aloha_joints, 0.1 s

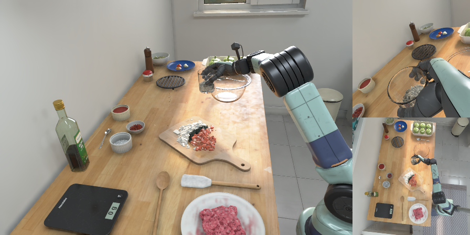R joints 25 37 -55 86 102 59 -28, 481 -498 1079, 79 30 -54, 37 -93 3, 66, tips 15 7 124, 21 87 125, 4 89 125, -12 88 122, -27 84 109. Camera 348 559 1556, 22 -81 -54, -97 -22 -6
[0.439, 0.642, -0.953, 1.499, 1.776, 1.025, -0.483, 0.69, 0.015, 0.007, 0.124, 0.021, 0.087, 0.125, 0.004, 0.089, 0.125, -0.012, 0.088, 0.122, -0.027, 0.084, 0.109]

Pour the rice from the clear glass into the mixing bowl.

[0.490, 0.688, -1.017, 1.417, 1.721, 0.951, -0.479, 0.54, 0.018, 0.044, 0.117, 0.021, 0.068, 0.124, 0.004, 0.078, 0.123, -0.013, 0.084, 0.122, -0.027, 0.085, 0.109]
